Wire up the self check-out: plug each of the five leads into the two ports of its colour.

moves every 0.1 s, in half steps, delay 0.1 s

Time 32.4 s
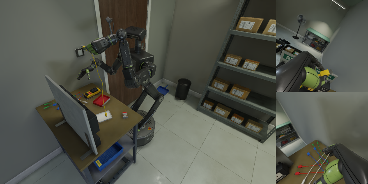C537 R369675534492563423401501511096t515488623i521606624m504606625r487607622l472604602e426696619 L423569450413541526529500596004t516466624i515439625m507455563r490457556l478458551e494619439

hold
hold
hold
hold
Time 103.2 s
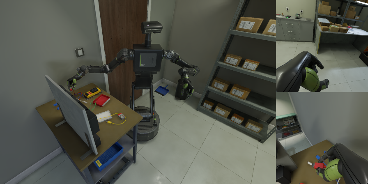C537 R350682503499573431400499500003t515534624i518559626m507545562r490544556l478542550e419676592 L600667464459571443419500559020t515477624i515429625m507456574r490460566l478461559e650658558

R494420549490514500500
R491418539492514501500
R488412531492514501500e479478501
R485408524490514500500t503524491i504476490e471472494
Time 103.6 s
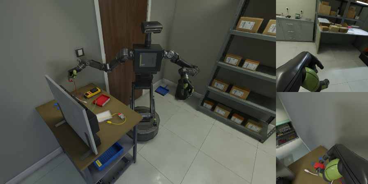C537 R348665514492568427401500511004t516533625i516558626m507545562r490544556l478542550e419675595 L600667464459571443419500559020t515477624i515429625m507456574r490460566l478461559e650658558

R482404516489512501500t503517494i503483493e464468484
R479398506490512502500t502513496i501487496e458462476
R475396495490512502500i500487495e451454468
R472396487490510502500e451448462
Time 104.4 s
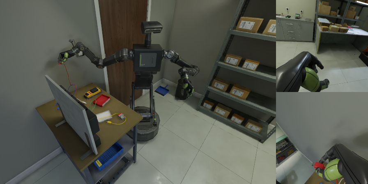C537 R337622514477556420404500528004t518533625i516559626m507545562r490544556l478542550e401656583 L600667464459571443419500559020t515477624i515429625m507456574r490460566l478461559e650658558

R478392479489508504500t502524491i504475489e470434452
R481392482488508506500t502527489i504473487e474430453
R484392485488508506500i505473488e480432455
R487392487488508506500e485434455
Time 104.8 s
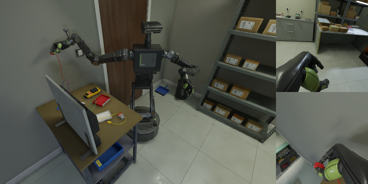C537 R331599509471548417406500533003t518533625i516558626m507545562r490544556l478542550e394641573 L600667464459571443419500559020t515477624i515429625m507456574r490460566l478461559e650658558

R492392491488506506500t502526489e490432456
R495396493488506506500
R499404494488506506500
R501416496489504504500
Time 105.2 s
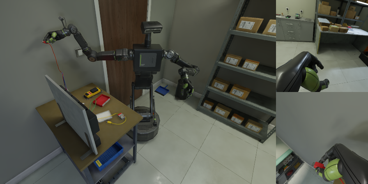C537 R328577507466540415407500537003t518534624i516559626m507545562r490544556l478542550e392626563 L600666463459571443419500559020t515477624i515429625m507456574r490460566l478461559e650658558

R501422498491504505500
R500430500491504505500
R504440501492502504500t501522492i504476490
R507444504492502504500t500515495i502483493
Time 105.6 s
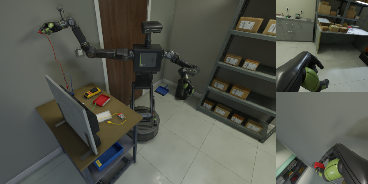C537 R327560506462533413408500540003t518534624i516559626m507545562r490544556l478542550e393615557 L600667463459571443419500559020t515477624i515429625m507456574r490460566l478461559e650658558

R510448503493502505500t500512496i502486495
R511454506495500503500
R509466505496500502500
R507478504496500502500
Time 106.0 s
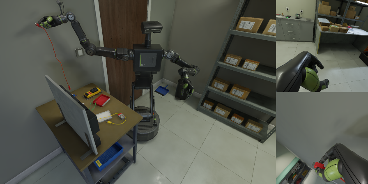C537 R328549506461528412408500540004t518533624i516559626m507545562r490544556l478542550e394607554 L600667463459571443419500559020t515477624i515429625m507456574r490460566l478461559e650658558

R506488502
hold
hold
hold
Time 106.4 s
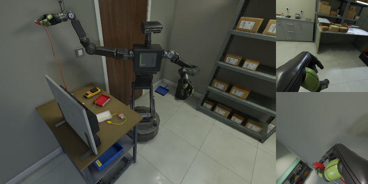C537 R329547507461526412408500540004t518533624i516559626m507545562r490544556l478542550e395606554 L600667463459571443419500559020t515477624i515429625m507456574r490460566l478461559e650658558

hold
hold
R506496502
hold
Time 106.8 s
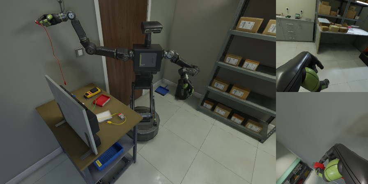C537 R329547506461526412409500540004t518533624i516559626m507545562r490544556l478542550e394606554 L600667463459571443419500559020t515477624i515429625m507456574r490460566l478461559e650658558

hold
hold
hold
hold
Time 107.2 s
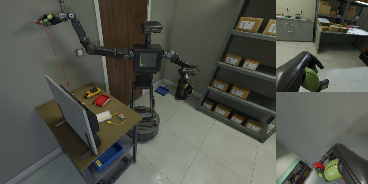C537 R329547507461526412409500540004t518533624i516559626m507545562r490544556l478542550e394606554 L600667463459571443419500559020t515477624i515429625m507456574r490460566l478461559e650658558

hold
hold
hold
hold
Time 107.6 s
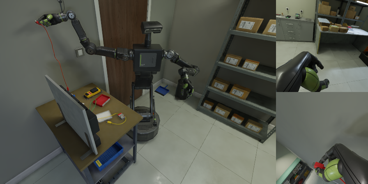C537 R329547507461526412409500540004t518533624i516559626m507545562r490544556l478542550e394606554 L600667463459571443419500559020t515477624i515429625m507456574r490460566l478461559e650658558

hold
hold
Rt499513496
hold
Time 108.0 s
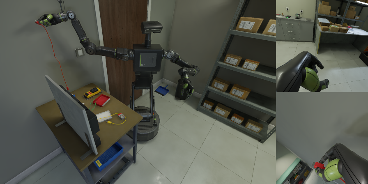C537 R329547507461526412409500540004t518533624i516559626m507545562r490544556l478542550e394606554 L600667463459571443419500559020t515477624i515429625m507456574r490460566l478461559e650658558

hold
hold
hold
hold
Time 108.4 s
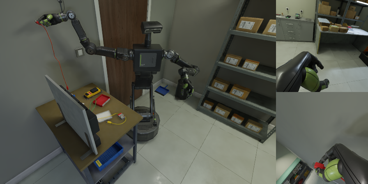C537 R329547507461526412409500540004t517533624i516559626m507545562r490544556l478542550e394606554 L600667463459571443419500559020t515477624i515429625m507456574r490460566l478461559e650658558

hold
hold
hold
hold
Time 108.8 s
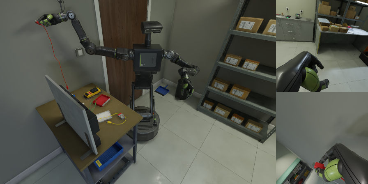C537 R329547507461526412409500540004t517533624i516559626m507545562r490544556l478542550e394606554 L600667463459571443419500559020t515477624i515429625m507456574r490460566l478461559e650658558

hold
hold
hold
hold
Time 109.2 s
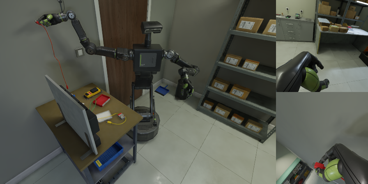C537 R329547507461526412409500540004t517533624i516559626m507545562r490544556l478542550e394606554 L600667463459571443419500559020t515477624i515429625m507456574r490460566l478461559e650658558

hold
hold
hold
hold
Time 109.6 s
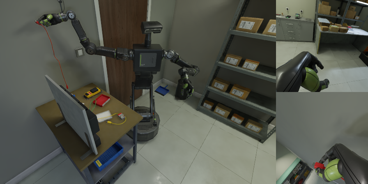C537 R329547507461526412409500540004t517533624i516559626m507545562r490544556l478542550e394606554 L600667463459571443419500559020t515477624i515429625m507456574r490460566l478461559e650658558

hold
hold
hold
hold
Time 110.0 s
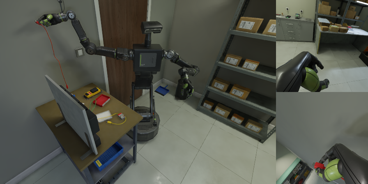C537 R329547507461526412409500540004t516533624i516559626m507545562r490544556l478542550e394606554 L600667463459571443419500559020t515477624i515429625m507456574r490460566l478461559e650658558

hold
hold
hold
hold
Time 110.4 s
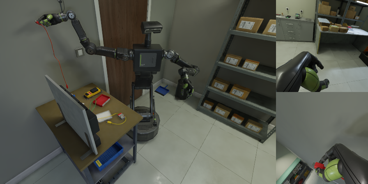C537 R329547507461526412409500540004t516533624i516559626m507545562r490544556l478542550e394606554 L600667463459571443419500559020t515477624i515429625m507456574r490460566l478461559e650658558

hold
hold
hold
hold
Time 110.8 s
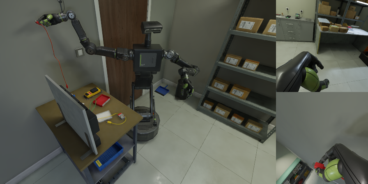C537 R329547507461526412409500540004t516533624i516559626m507545562r490544556l478542550e394606554 L600667463459571443419500559020t515477624i515429625m507456574r490460566l478461559e650658558

hold
hold
hold
hold
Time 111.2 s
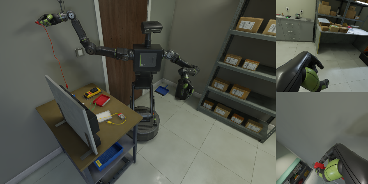C537 R329547507461526412409500540004t516533624i516559626m507545562r490544556l478542550e394606554 L600667463459571443419500559020t515477624i515429625m507456574r490460566l478461559e650658558

hold
hold
hold
Rt501513496
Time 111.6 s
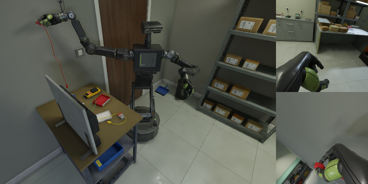C537 R329547507461526412409500540004t516533624i516559626m507545562r490544556l478542550e394606554 L600667463459571443419500559020t515477624i515429625m507456574r490460566l478461559e650658558

hold
hold
hold
B502502500
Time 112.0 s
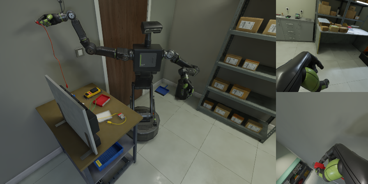C537 R329547507461526412409500540004t517533624i516559626m507545562r490544556l478542550e394606554 L600667463459571443419500559020t515477624i515429625m507456574r490460566l478461559e650658558

B506508499
B511515497
B517522495
B523529494
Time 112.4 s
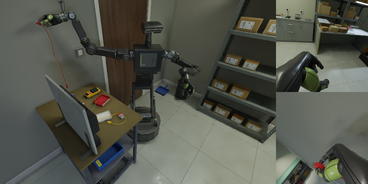C537 R331547506461526412409501541004t517533624i516559626m507545562r490544556l478542550e398606552 L602666462459571443419501559020t515477624i515429625m507456574r490460566l478461559e654658556

B528535493
B532540492
B535545491
B538549491
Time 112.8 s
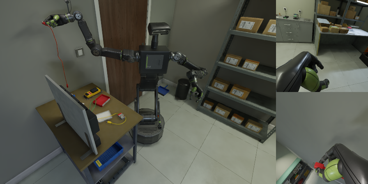C537 R346546499459526412409500542004t517533624i516559626m507545562r490544556l478542550e412606544 L616667449457571444420500560020t515477624i515429625m507456574r490460566l478461559e668658543

B541552490
B543554489
B544555489
B544555489
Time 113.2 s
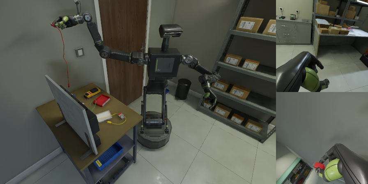C537 R366546489456526414411500545004t517533624i516559626m507545562r490544556l478542550e434606532 L635666431456571445422500563020t515477624i515429625m507456574r490460566l478461559e690658523

B543555489
B542554489
B541552490
B538547491
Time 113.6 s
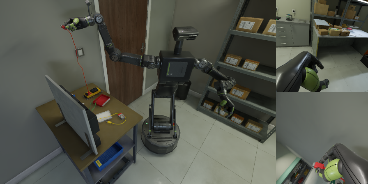C537 R388547477453526415412500548004t517533624i516559626m507545562r490544556l478542550e457606518 L655667410454571447424500566020t515477624i515429625m507456574r490460566l478461559e713658500

B535544492
R497500503 B530538492
B526533493
B522527494
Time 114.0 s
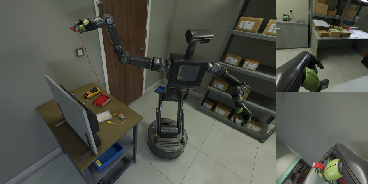C537 R407546465451526417414500550004t517533624i516559626m507545562r490544556l478542550e476606506 L671667392452571448426500567020t515477624i515429625m507456574r490460566l478461559e730658481

B516521496
B511514498
B505507499
hold
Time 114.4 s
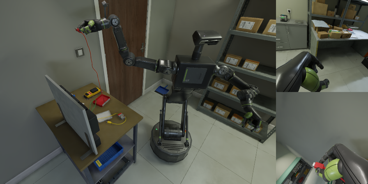C537 R415546460450526417414500552004t517533624i516559626m507545562r490544556l478542550e485606500 L678667384452571449427500568020t515477624i515429625m507456574r490460566l478461559e739658472

hold
hold
hold
hold
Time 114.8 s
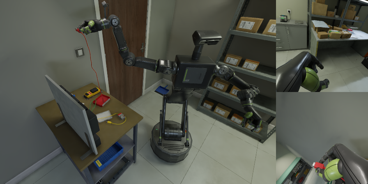C537 R414547462450526417414500552004t517533624i516559626m507545562r490544556l478542550e485606500 L678666384452571448427500568020t515477624i515429625m507456574r490460566l478461559e739658472

hold
hold
hold
hold
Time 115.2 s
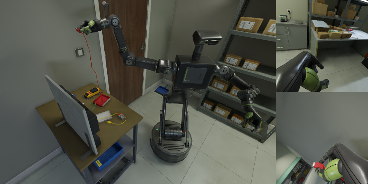C537 R415547461450526417414500552004t517533624i516559626m507545562r490544556l478542550e485606500 L678667384452571448427500568020t515477624i515429625m507456574r490460566l478461559e739658472

hold
R507500504
R514506509
R521516515499500502500
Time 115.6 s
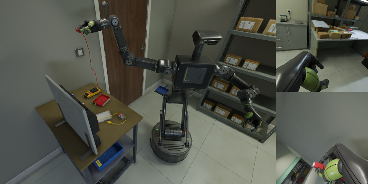C537 R415547461450526417414500552004t517533624i516559626m507545562r490544556l478542550e485606500 L678667384452571448427500568020t515477624i515429625m507456574r490460566l478461559e739658471

R528522520
R532528524497498500500
R535532526496498502500t502515495i503483494
R538538529t502518494i503481493
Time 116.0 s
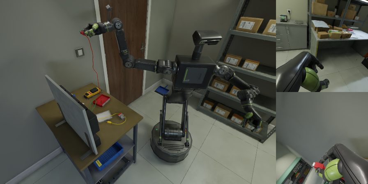C537 R420552465450524417414500551004t517533624i516559626m507545562r490544556l478542550e484614503 L678667384452571448427500568020t515477624i515429625m507456574r490460566l478461559e739658471

R540542527t502520493i504479491
R541548526t502523492i505476490
R541556523t502525490i505474488
R541560523501498498500t502527490i505474488
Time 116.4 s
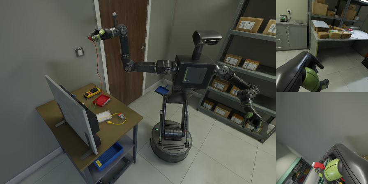C537 R427561470450523416414500551004t518533624i516558626m507545562r490544556l478542550e484626508 L678667384452571448427500568020t515477624i515429625m507456574r490460566l478461559e739658471

R539558522504498498500
R539558519e514556527
R539560516504498498500
R538562513504496498500
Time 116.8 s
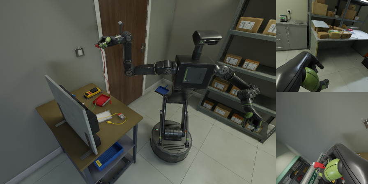C537 R435575475451524416414500551003t518533625i516558626m507545562r490544556l478542550e486639513 L678667384452571448427500568020t515477624i515429625m507456574r490460566l478461559e739658471

R535562508504496498500
R530560498505496497500
R526558490507496495500
R522558482509496495500t501522492i504476490e520538519
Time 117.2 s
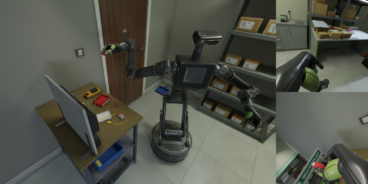C537 R443589476453528416413500549003t518533625i516558626m507545562r490544556l478542550e490651517 L678667384452571448427500568020t515477624i515429625m507456574r490460566l478461559e739658472

R521558474511494493500t500515495i503483494
R522560469511494493500t500512496i502486495
R523562465509494495500
R525564463511494496500
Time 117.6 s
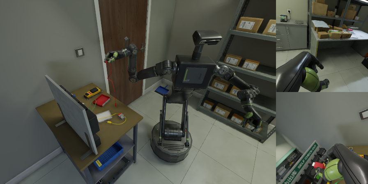C537 R447602471457535417411500546004t517533625i517559626m507545562r490544556l478542550e495659520 L678667384452571448427500568020t515477624i515429625m507456574r490460566l478461559e739658471

R526562462512494494500e522528518
R527566460512494494500e523524519
R528570459512494494500e525526517
R531576456513492493500e526526516
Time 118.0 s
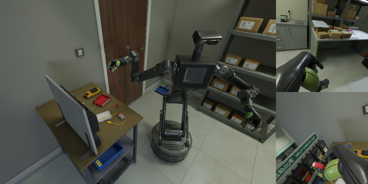C537 R453617463462544418409500542004t517532624i516559626m507545562r490544556l478542550e500666523 L678667384452571448427500568020t515477624i515429625m507456574r490460566l478461559e739658471

R534580453513492493500e523522516
R532584451515494494500e520518516
R529588452516496493500e517514514
R525588453516498493500e512508510
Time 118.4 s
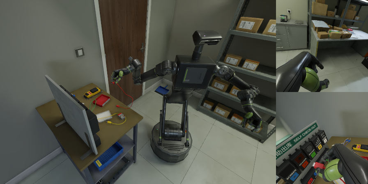C537 R459632455467552421408500538004t517532624i516559626m507545562r490544556l478542550e505671527 L678667384452571448427500568020t515477624i515429625m507456574r490460566l478461559e739658471

R521588452515500494500e506504505
R515590453515502494500e501500498
R508588455515504494500e495498491
R501588454515508494500t501513496e490498481
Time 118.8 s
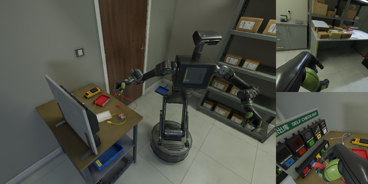C537 R464654444471563428407500538004t517532624i516559626m507545562r490544556l478542550e507672528 L678667384452571448427500568020t515477624i515429625m507456574r490460566l478461559e739658471

R494588454512510494500t501516495i502484494e486498473
R485584455511512496500t501515496i502485495e487500466
R480584458511512496500e487502459
R473580457509514495500t502517495i503483494e488504451
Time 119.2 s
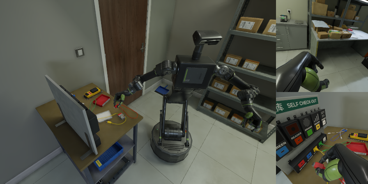C537 R464672435469570436410499543004t517532624i516558626m507545562r490544556l478542550e504672523 L678667384452571448427500568020t515477624i515429625m507456574r490460566l478461559e739658471

R467578455508514496500t501519493i503480492e490508446
R460572452505514497500t502522492i504477490e494508438
R455568451505514497500t502524491i505475489
R454558455504512498500t502526490i505473488
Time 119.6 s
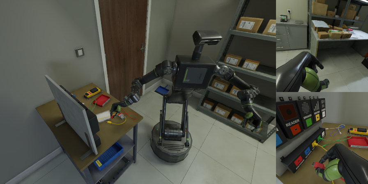C537 R456692424464575445415498553004t518533625i516559626m507545562r490544556l478542550e502673511 L678667384452571448427500568020t515477624i515429625m507456574r490460566l478461559e739658471

R453552459503512500500
R458544466500512500500
R463536472500512500500t502526489
R466532475500510500500
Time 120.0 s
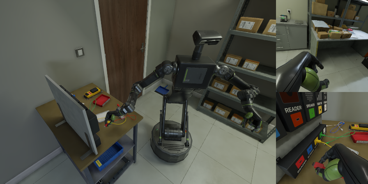C537 R447702416460577450420497560004t518533625i516558626m507545562r490544556l478542550e503675497 L678667384452571448427500568020t515477624i515429625m507456574r490460566l478461559e739658472

R467526473500506500500
R470522473500504500500
R473516476
R482512480500502500500
